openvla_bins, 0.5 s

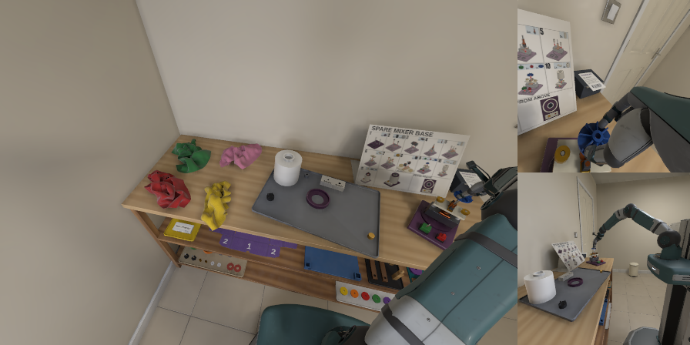R 778 83 745, -7 45 89, 97 -18 17, 22, tips 15 20 124, 16 68 126, 6 44 63. Base. Camera 780, 0 -70 -71

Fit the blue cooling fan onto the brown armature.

128 134 134 128 128 128 17 128 128 128 128 128 128 128 128 128 128 128 128
